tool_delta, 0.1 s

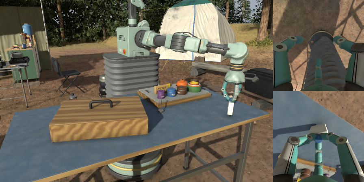R 491 360 938, 0 100 0, -93 0 -38, 14, tips 0 -16 146, 13 8 146, -12 7 146. L 82 220 2014, 0 100 1, 99 0 11, 85, tips 0 51 147, 44 -26 146, -44 -25 147. Base. Camera 462, -1 32 95, 100 2 0

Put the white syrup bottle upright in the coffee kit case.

R500501486500500500486t500515492i480489487m518489488 L500500500500500500501t500500500i500500500m500500500 B500500500
